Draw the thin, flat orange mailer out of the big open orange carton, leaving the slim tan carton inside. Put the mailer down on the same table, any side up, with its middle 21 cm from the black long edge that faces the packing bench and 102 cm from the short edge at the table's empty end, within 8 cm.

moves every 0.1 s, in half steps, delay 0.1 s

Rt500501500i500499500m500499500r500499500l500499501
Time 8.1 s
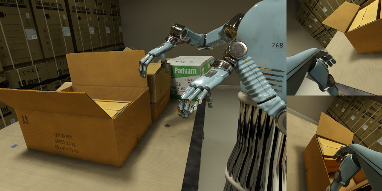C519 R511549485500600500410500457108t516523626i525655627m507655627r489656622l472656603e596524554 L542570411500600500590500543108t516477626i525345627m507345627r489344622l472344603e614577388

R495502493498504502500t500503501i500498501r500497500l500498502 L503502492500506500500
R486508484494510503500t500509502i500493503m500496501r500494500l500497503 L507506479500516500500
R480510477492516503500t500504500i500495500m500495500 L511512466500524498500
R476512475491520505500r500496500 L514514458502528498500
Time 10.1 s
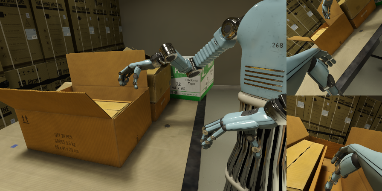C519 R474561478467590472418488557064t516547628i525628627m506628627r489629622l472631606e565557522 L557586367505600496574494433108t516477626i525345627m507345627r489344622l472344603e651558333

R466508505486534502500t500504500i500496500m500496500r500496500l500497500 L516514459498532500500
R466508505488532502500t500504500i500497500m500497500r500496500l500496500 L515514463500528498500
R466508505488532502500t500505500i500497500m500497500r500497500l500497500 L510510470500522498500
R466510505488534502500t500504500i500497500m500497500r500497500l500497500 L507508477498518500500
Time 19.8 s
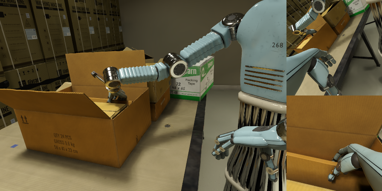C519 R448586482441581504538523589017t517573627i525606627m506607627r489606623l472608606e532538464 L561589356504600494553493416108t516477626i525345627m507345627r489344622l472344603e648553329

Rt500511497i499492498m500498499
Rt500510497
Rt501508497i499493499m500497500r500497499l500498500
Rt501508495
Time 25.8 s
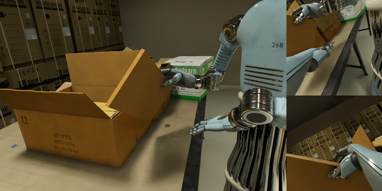C519 R517560455435535433425457550010t517576626i525602627m506602626r489602623l472601606e607563531 L559599400521598494539486409054t557360561i529296587m505282592r480295590l456325579e629563340

R530558578528500486500 L482514598501504496500
R528554581530500485500e526416565 L482512596
R526552583530500485500e519414558 L481508588502502500500
R526552581530502485500e517420546 L481506578502500500500
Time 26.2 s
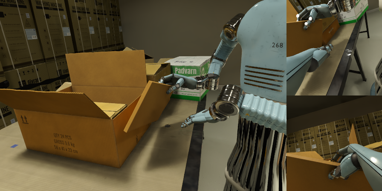C519 R522571472440554441420455541010t517576626i525602627m506602626r489602623l472601606e613544546 L555601418524597494537485408054t557360561i529296587m505282592r480295590l456325579e618568350

R523552575529504488500 L480504572
R520552570527504490500 L480504568
R514552557523502495500 L479504566
R510550543518502497500 L481502563
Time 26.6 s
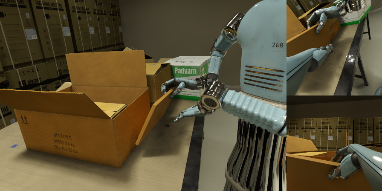C519 R527585489444570456417453532010t517576626i525602627m506602626r489602623l472601606e616533551 L550602435524597494538485408054t557360561i529296587m505282592r480295590l456325579e610569360

R506546527512504500500 L482502553
R502538516508502503500r500498499e501520492 L484500541
R501520506e495512495 L493500521e485496508
R500506500 L499500506
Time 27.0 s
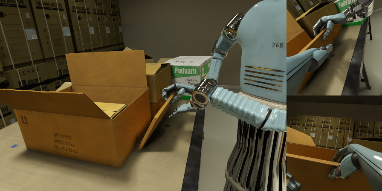C519 R527591492442571460418451530010t517576626i525602627m506602626r489601623l472601606e617536550 L547602443524597494537485408054t557360561i529296587m505282592r480295590l456325579e605569365

hold
hold
R500500500500500500500
hold
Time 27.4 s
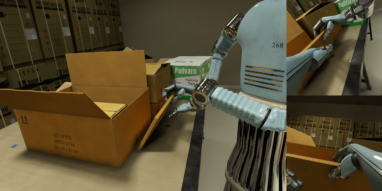C519 R528591492442572461418451530010t517576626i525602627m506602626r489601623l472601606e617536550 L547602443523597495538486408054t557360561i529296587m505282592r480295590l456325579e605569365

hold
Lr500499497
hold
Lr500498495
Lr500497495
hold
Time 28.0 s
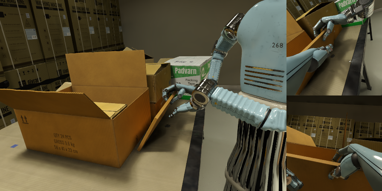C519 R528592492442572461418451530010t517576626i525602627m506602626r489601623l472601606e617536550 L547602443523597495538486408054t557360561i529296587m505282592r481295591l456325579e605569365

Rt501509497m500497499 Lr499497495
Rt500505498i499496499m500499499r500499500 L492496501r499498496e487492496
Rt500500499i500501500m500501500r500501500 L479488505e470478490
R500498502t500497500i500502500m500502500r500503500l500503500 L471484508r500499497e465474495
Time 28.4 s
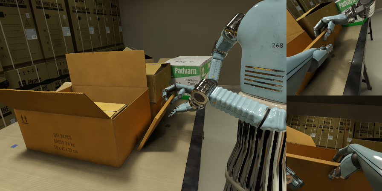C519 R528591492442572461418451530012t517574626i525603627m506603626r489602623l472601606e617536550 L544601443523597495538486408054t557360561i529296587m505282592r480293587l456325579e602566364

R504490501t500498500i501500500m500500501r500501500l500501500 L469484509500498500500e470480504
R513480504i500502500m500502500r500502500l500503500 L479490505
R521470507t500500501i500501500m500501500r500501500l500501500 L492494501r500499498
R525462506t500495502i500513500m500513500r500513500l500518500 Lr500498496
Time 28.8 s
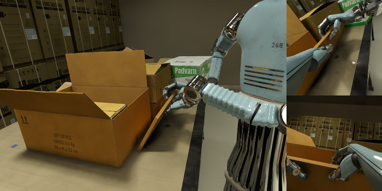C519 R530588493442572461418451530016t517572626i526604627m506604626r489604623l472604606e618531551 L540599444524597495538486409054t557360561i529296587m505282592r480295590l456326579e597564365

R527460508t500490502i500510501m500509501r500509500l500510500
R522466511500502500500t500492500i499510500m500509501r500510500l500512499 L511508494l500499497
R512474512t500494500i499503500l500504500 L530520487
R506482511t499488500i500506500m500507500r500508500l500509500 L542534484
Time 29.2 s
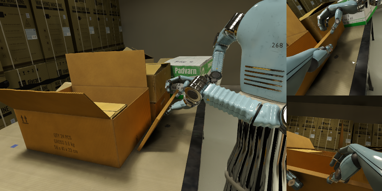C519 R535580496442572461418451531037t516562629i525616627m506616627r489616623l472619606e621523554 L544601443523597495538486409054t557360561i529296587m505282592r481295591l456326581e601565363

R502486512502500500500t500493499i500508500m501509500r500509500l501508500 L544548481l499498495
R499490510t500496498l500507499 L536562485l499498494
Rm500504500 L527568488
L523568491l499498495
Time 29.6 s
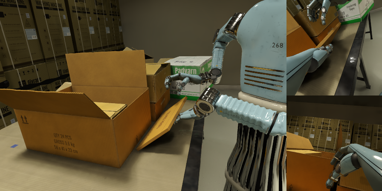C519 R535578498443572462418451530053t516555628i525624627m506624627r489625623l472628606e620519555 L552616440523597495538486409054t557360561i529296587m505282592r481295591l456326581e610570361

Rt500499500 L521566491
L519560493
R500500500 L519556493
L525544490
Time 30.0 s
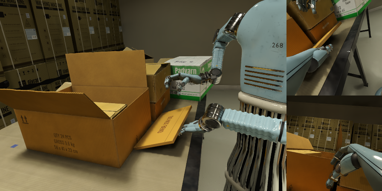C519 R535578498442572462418451530054t516554628i525624627m506625627r489625623l472628606e620519555 L556627438524597495538486409054t557360561i529296587m505282592r481295591l456326581e616573362

L534528485
L538512482m500499500
L536504483
L532500483
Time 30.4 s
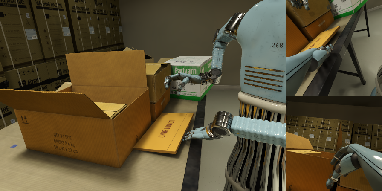C519 R535578498442572462418451530054t516554628i525624627m506625627r489625623l472628606e620519555 L563631435523597495538486409055t557360561i529296587m505281591r481295591l456327581e624574358

L530500483m500501501r500499497
L529500480r500501500
L529500478
L522500483r499498496
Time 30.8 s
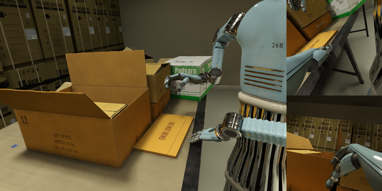C519 R535578498442572462418451530054t516554628i525624627m506625627r489625623l472628606e620519555 L570631431523597495539486409054t557360561i529296587m505282592r481297595l456327581e631573354

hold
Lr499496493
Lr500496492
Lr500496491
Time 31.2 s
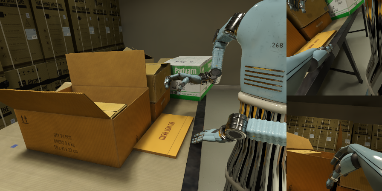C519 R535578498442572462418451530054t516554628i525624627m506625627r489625623l472628606e620519555 L571631430523597495538486409054t557360561i529296587m505282592r480296592l456327581e632573353

L504492489r500497494
L508478473
L508464458r499497494
L507456452
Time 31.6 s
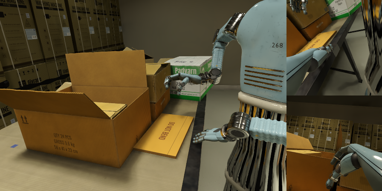C519 R535578498442572462418451530054t516554628i525624627m506625627r489625623l472628606e620519555 L572627425523597495539486409054t557360561i529296587m505282592r481295591l456327581e634571349

L501452453
L495446452r500498497
L492446457
L487452464r500498495e493480477
